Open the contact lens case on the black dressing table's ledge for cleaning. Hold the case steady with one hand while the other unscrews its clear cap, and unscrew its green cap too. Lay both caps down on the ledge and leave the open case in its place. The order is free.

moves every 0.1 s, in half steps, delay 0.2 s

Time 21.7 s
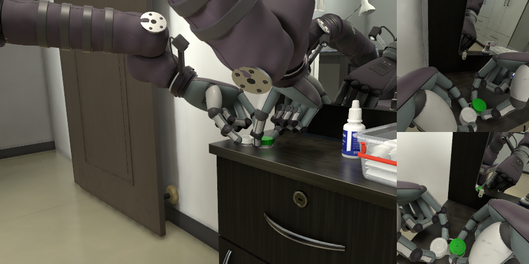C512 R530539406473590535576497565012t516522639i515562641m507538565r491536557l477536552e458448320 L522538411538570439415500447012t515478639i516438640m507464567r491465559l477466553e394490396

Lt501486497i501512496l500499499
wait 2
Rt500525493i503474489m500499501r500500501l500499501 Lt501479495i501518493m500501501r500500501l500500501
Rt502538486i505462480 Lt502478494i502519492m500501503r500501502l500501502
Rt502539485i505461478m500500501 Lt502477494i502521492r500501503
Rt503541484i506459477 Lt502476493m500501503l500501502
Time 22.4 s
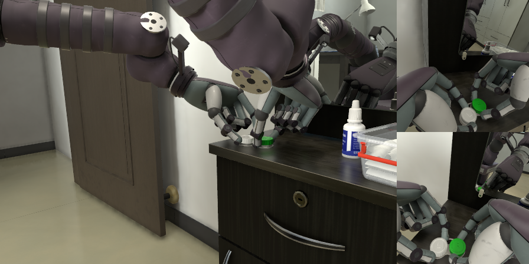C512 R530539406473590535576497565011t516523639i515561640m507537566r491536558l477535552e458448320 L522538411538570439415500447011t515478639i515439640m507463567r491464558l477465553e394490396

Rt503540484m500501500r500500499l500501500 L499498499500498500500t502475493i502522492
Rm500500499 L497498497500496500500t502474492i503523491
L497498497500490500500
L496498496500486500500t502472491i503525489
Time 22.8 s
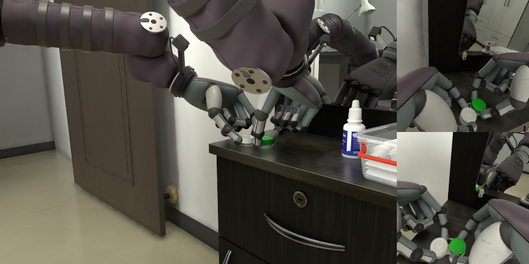C512 R530539406473590535576497565011t516524639i515562640m507538566r491536558l477536552e458448320 L522538411539570440416500446011t516477639i515439640m507464570r491465561l477466555e394489396

L496500496500482500500
L494498497500480500500t503471491i503527488
Rt502533489i505464482r500501499l500500499 L493500499500482500500t503470490i504528487m500499499
Rt502525493i504470487m500501498r500502498l500501498 L494500500500484500500t503469490i503529487l500500499
